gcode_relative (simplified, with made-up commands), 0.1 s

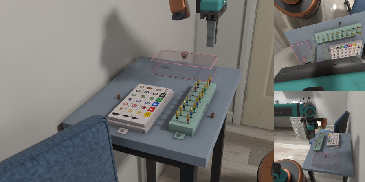R 394 314 163, 0 0 -100, -32 95 0, 17. Camera -24 1024 442, 63 -62 -47, -72 -69 -5

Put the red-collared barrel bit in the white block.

G91 G1 X-0.1 Y-0.2 Z-6.1
